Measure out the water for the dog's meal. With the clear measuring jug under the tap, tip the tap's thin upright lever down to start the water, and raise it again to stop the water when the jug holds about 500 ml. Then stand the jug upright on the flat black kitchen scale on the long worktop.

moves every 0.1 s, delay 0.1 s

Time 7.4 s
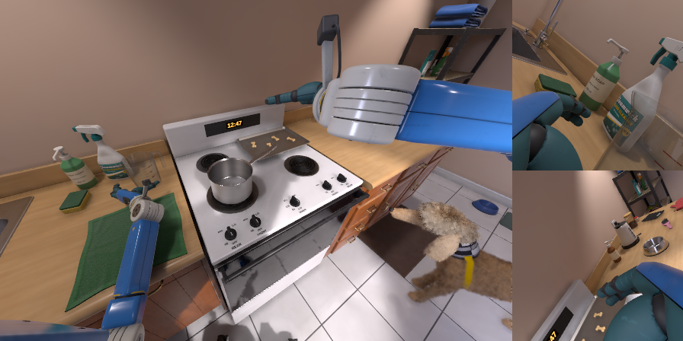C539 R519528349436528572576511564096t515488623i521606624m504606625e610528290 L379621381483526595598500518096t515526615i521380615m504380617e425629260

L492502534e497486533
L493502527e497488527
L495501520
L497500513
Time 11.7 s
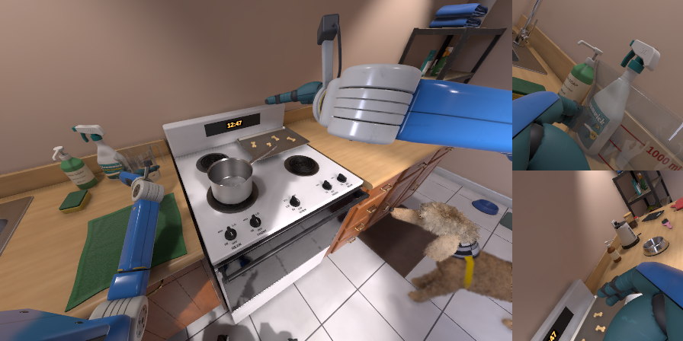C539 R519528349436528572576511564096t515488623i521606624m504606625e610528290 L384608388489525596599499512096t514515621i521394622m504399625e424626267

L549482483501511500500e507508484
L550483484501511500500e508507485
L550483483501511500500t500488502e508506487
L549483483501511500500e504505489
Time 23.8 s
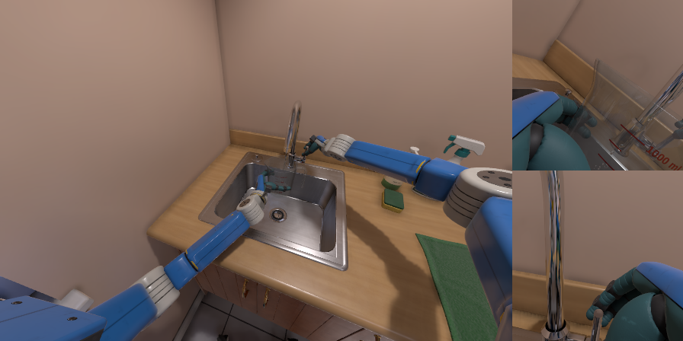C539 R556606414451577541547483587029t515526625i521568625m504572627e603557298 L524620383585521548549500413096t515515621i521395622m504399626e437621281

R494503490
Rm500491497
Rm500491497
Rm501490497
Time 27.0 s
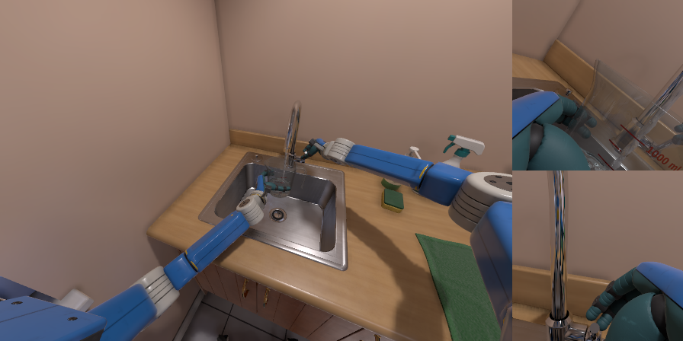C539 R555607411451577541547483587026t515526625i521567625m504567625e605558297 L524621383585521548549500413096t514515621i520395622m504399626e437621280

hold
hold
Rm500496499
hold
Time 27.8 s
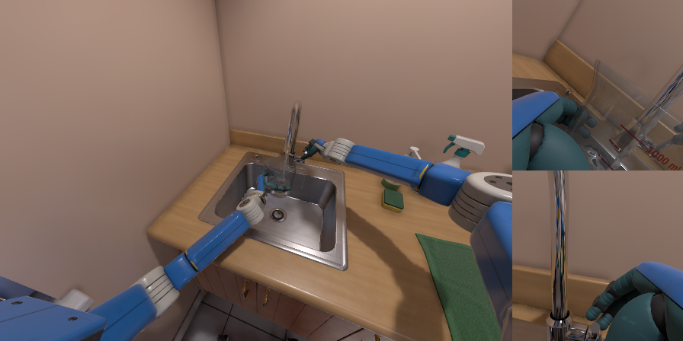C539 R555607411451577541547483587026t515526625i521567625m504567625e605559297 L524621383585521548549500413096t514515621i520395622m504399626e437621280

hold
Rm501496499
hold
hold
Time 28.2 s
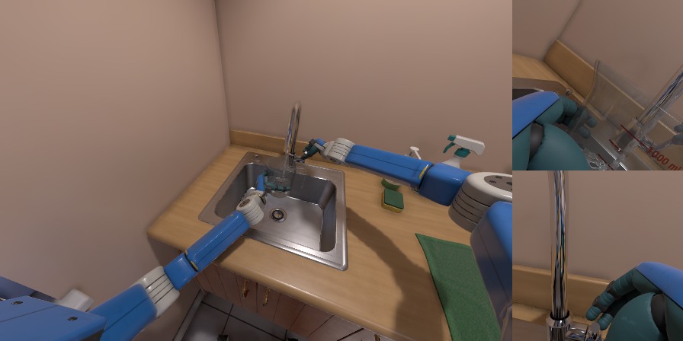C539 R555607411451577541547483587026t515526625i521567625m504567625e605559297 L524621383585521548549500413096t514515621i520395622m504399626e437621280

hold
hold
hold
hold
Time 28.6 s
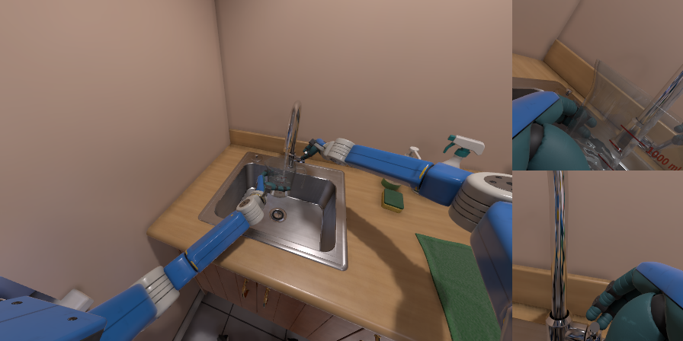C539 R555607411451577541547483587026t515526625i521567625m505567625e605559297 L524621383585521548549500413096t514515621i520395622m504399626e437621280

hold
Rm500497499
hold
hold
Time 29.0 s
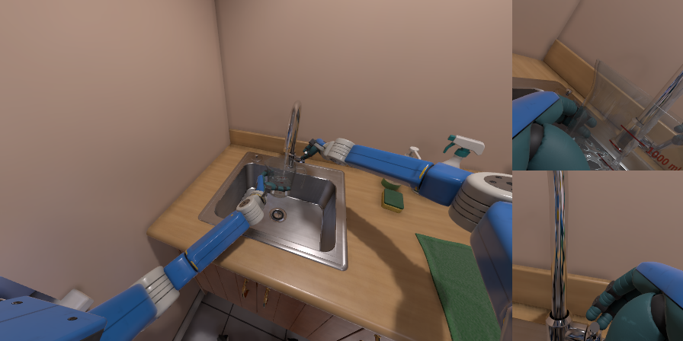C539 R555607411451577541547483587026t515526625i521567625m504567625e605559297 L524621383585521548549500413096t514515621i520395622m504399626e437621280

hold
hold
hold
Rm499497500
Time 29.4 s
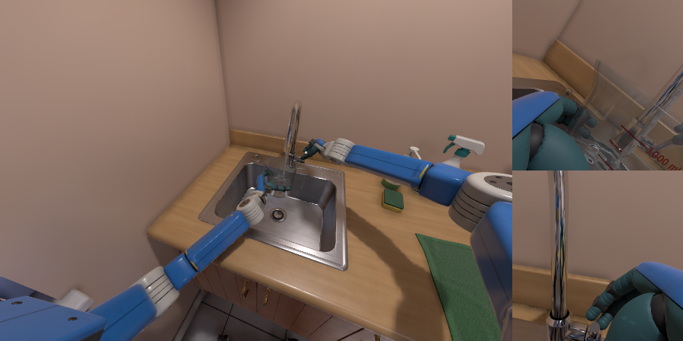C539 R555607411451577541547483587026t515526625i521567625m504567625e605559297 L524621383585521548549500413096t514515621i520395622m503399626e437621280

hold
hold
hold
hold
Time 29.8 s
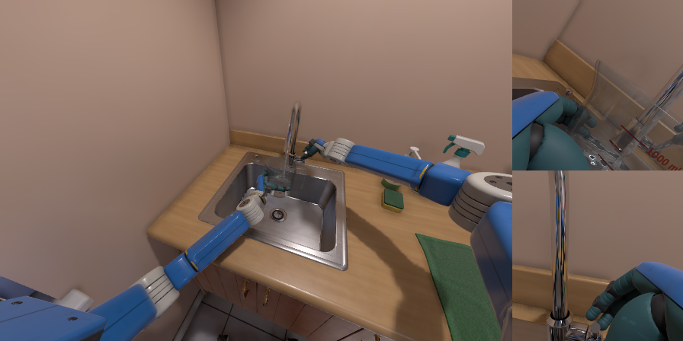C539 R555607411451577541547483587026t515526625i521567625m503568626e605559297 L524621383585521548549500413096t514514621i520395622m503399626e437621280

Rm501496499
hold
hold
hold
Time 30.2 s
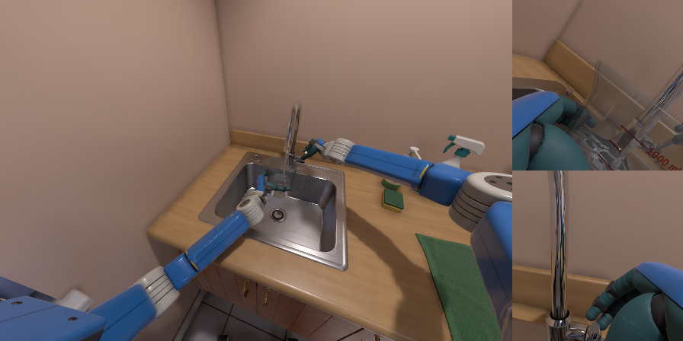C539 R555607411451577541547483587026t515526625i521567625m504567625e605559297 L524621383585521548549500413096t513514621i520395622m503399626e437621280

Lt502490502m501516500
hold
hold
R500500502
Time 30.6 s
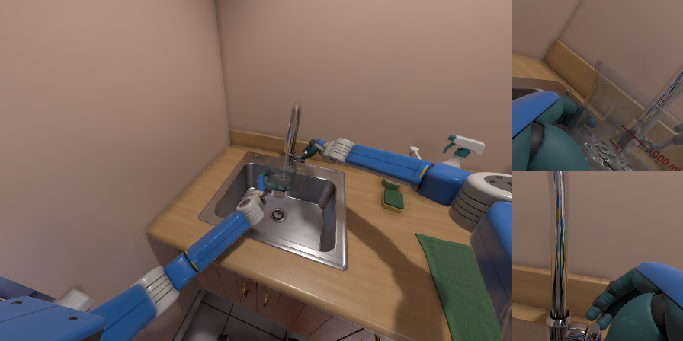C539 R555607411451577541547483587026t515526625i521567625m504567625e605559297 L524621383585521548549500413096t514514621i520395622m503399626e437621280

R505502509
R508501513m500499499
R508496514m500502500
R507493513m500503501
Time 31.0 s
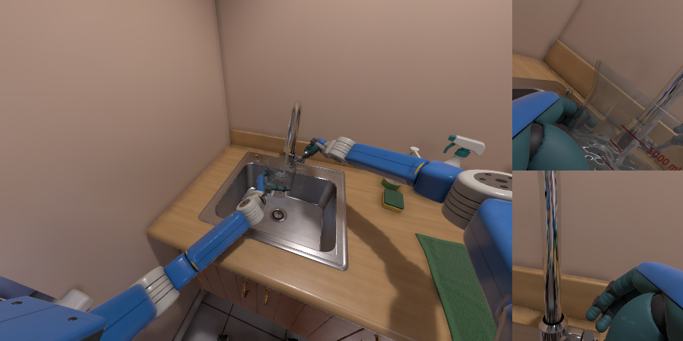C539 R558608415451577540546484587026t514525625i521567625m504564624e603558298 L524621383585521548549500413096t514514621i520395622m503399626e437621280

R507490514t501503499
R507490516500501499500t501505499
R507491518t501507498
R507493518t501509498
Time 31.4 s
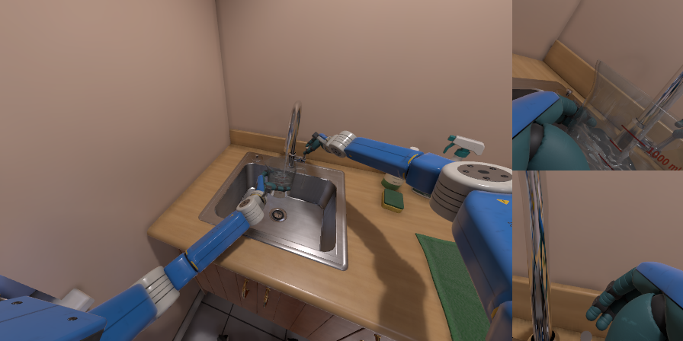C539 R561606422451577540546484587032t515520625i521567625m504567625e598556302 L524621383585521548549500413096t514514621i520395622m503399626e437621281

R508495517t501510498
R507496513t501510499
R505497508501500500500t500510499
R504498503t499512498
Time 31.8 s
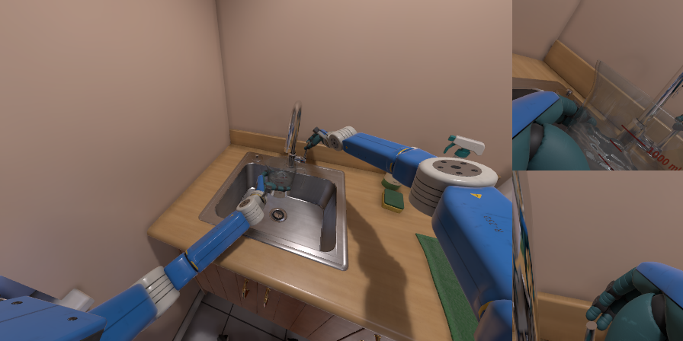C539 R563604429451577540546484587031t517521625i521567625m504567625e590558307 L525621383585521548549500413096t514514621i520395622m503399626e438621281

Rt498513498
Rt498514497
Rt497515497
Rt497515497
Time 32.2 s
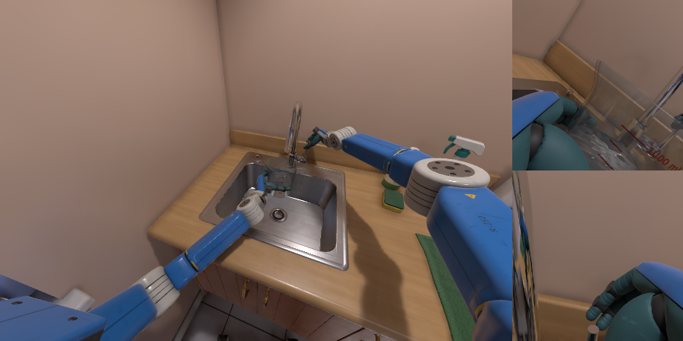C539 R563605430451577540546484587030t518522625i521567625m504567625e590558307 L525620384585521548549500413096t514514621i520395622m503399626e438621281

R504497496t496516497
R503497492t496516496
R509491489t496515496e514488493 L499497495
R519483488t496513496 L495496488
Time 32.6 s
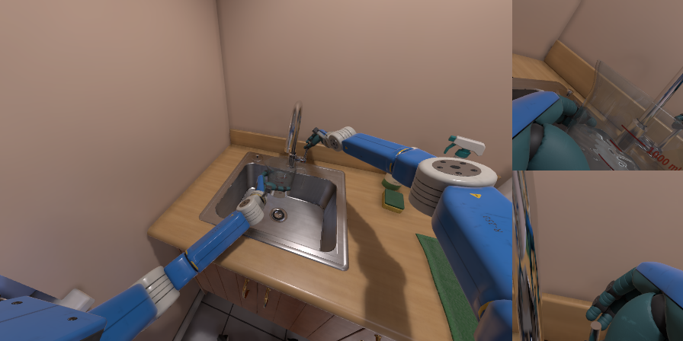C539 R562605428451577540546484587024t517528624i521567625m504567625e591557306 L525621383585521548549500413096t514514621i520395622m503399626e438621280

R527474478 L490494479t502490502i499504501
R532469465t494513496 L488493473
R524470452t498506499 L486492468e477505482
R514477446t501492502 L483491465e476505480
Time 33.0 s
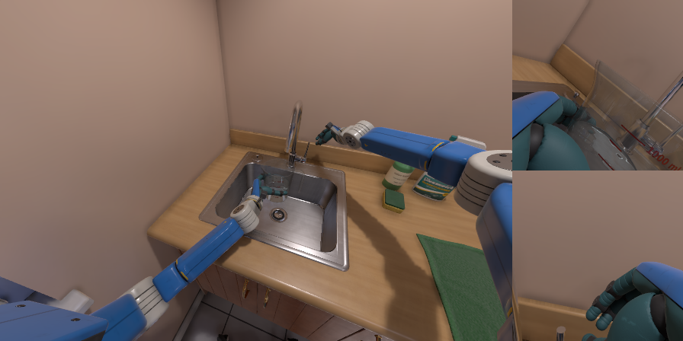C539 R571595418451577541547483587014t512538621i521567625m504567625e603549299 L520620375585521548549500413096t514514621i519395622m503399626e432624275

R507480443500499498500t503489503 L481486465501499500500e478505479
R504484442500498496500 L482481467501497499500e484505480
R504487441501497493500 L486473472501495499500
R506491441501496491500 L492467478501494499500
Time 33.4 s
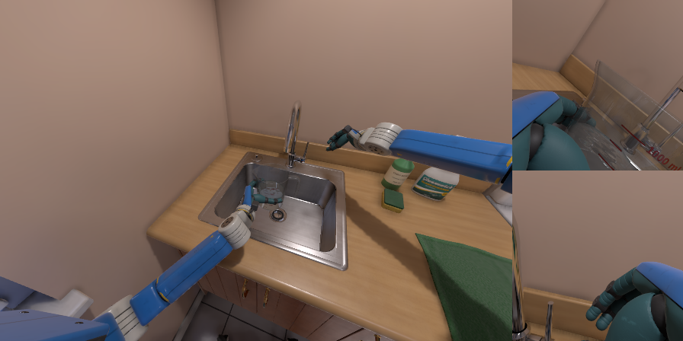C539 R575588396454578541545481587024t515528624i521567625m504567625e619541282 L512614362584520551552500414096t514514621i519395622m503399626e423626266

R507496440501495488500t500499500 L498461485501493499500
R507499440502494486500 L502458491501492498500e520502508
R506500442502493486500 L504459494501492499500e523500513
R506500443502493486500 L504464495501492499500e523499513
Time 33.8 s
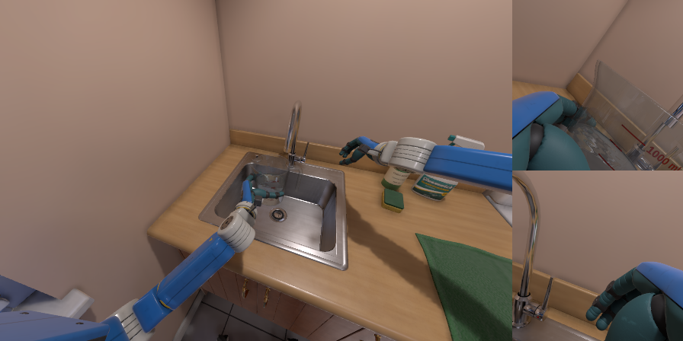C539 R579587372465584541535471589025t515527624i521567625m504567625e629536263 L511599357578519560561500421096t514514621i519395622m503399626e427628265

R504499451501495488500 L503471496501494499500e520498511
R502499462501496491500 L501478497501496499500e511496513
R500499477501497494500 L499485498501497499500e503495512
hold
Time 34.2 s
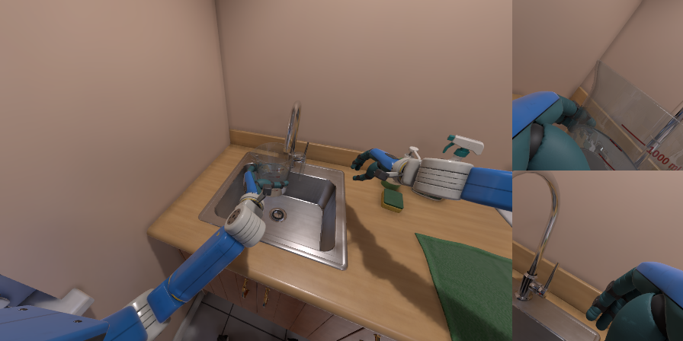C539 R581588355476588541523464590025t515527624i521567625m504567625e631531247 L512589357573518566567501426096t514514621i519395622m503399626e434627270

hold
R499499499
L499497498
Lt500490502
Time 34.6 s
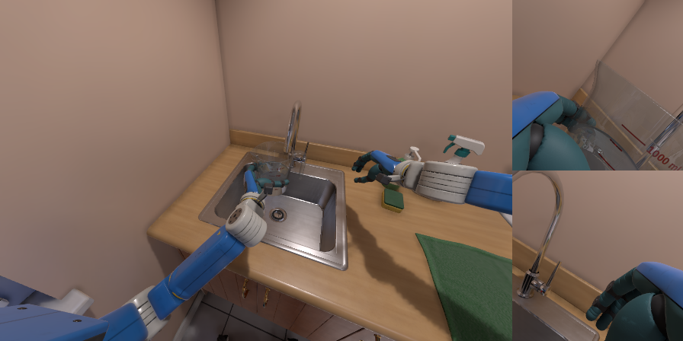C539 R581588354476588541522464591025t515527624i521567625m504567625e632531245 L513588356573517566567500426096t514514621i519395622m503399626e434626271

R499497497
R498496496 L499496497
L499496497
R498497497
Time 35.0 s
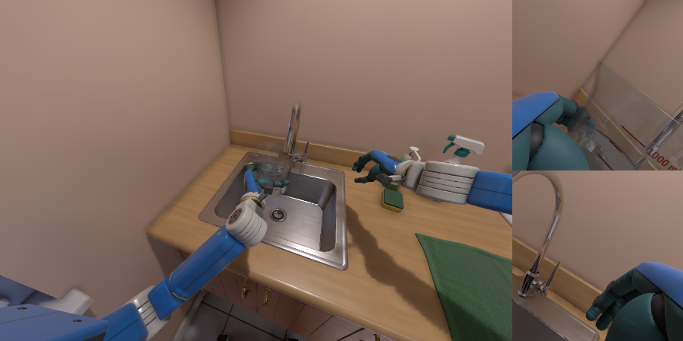C539 R581588353476588541522464591025t515527624i521567625m504567625e632531244 L513588356573517566567500426096t513514621i519395622m503399626e434626271

hold
hold
hold
B500500499
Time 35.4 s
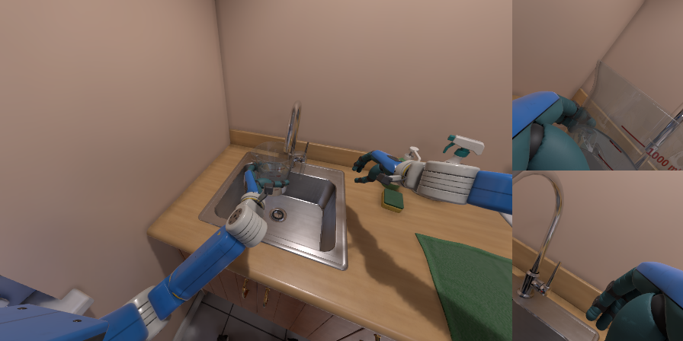C539 R581587353476588541522464591025t515527624i521567625m504567625e632531244 L513588356573517566567501426096t513514621i519395622m503399626e434626271

B499498495
B498494489
L500496497500500500500 B498490482
Lt503490502 B497486476
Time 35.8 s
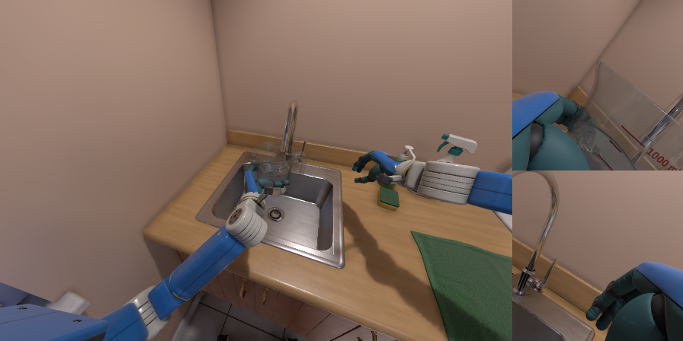C539 R581587353477588541522464591025t515527624i521567625m504567625e633531245 L513588356573517566567500426096t512514621i519395622m503399626e435626271

B496483470
B494479463
B494477458
L501497497 B493474452
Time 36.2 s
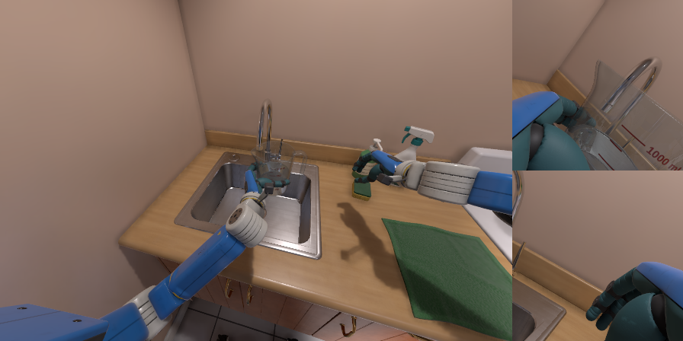C539 R581587353477588541522464591025t515527624i521567625m504567625e631531246 L513588356573517566567500426096t513514621i519395622m503399626e433626270

B492471447
B491468443
B490466438
B489464433
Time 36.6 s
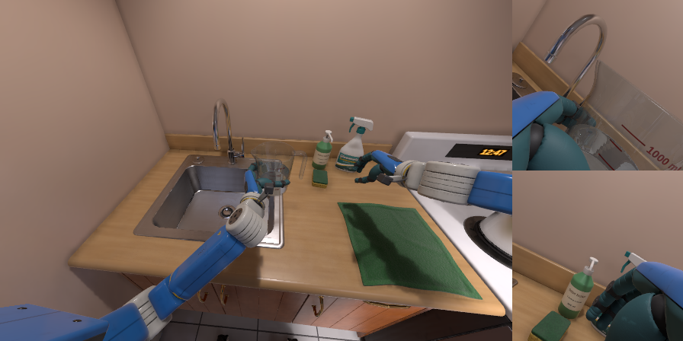C539 R581587353477588541522464591025t515527624i521567625m504567625e630531247 L513588356573517566567500426096t513514621i519395622m503399626e432626270

B488461429
B488459426
R500497497 B487457423
B487457421
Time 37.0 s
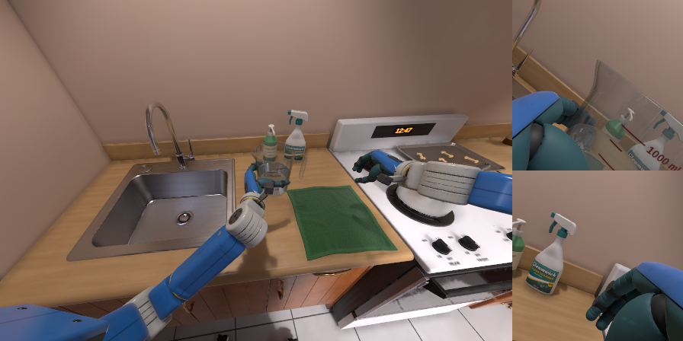C539 R581587353477588541522464591025t515527624i521567625m504567625e629531248 L513588356573517566567500426096t514514621i519395622m503399626e431626270

B486456419
B486455417
B485454415
B485453414
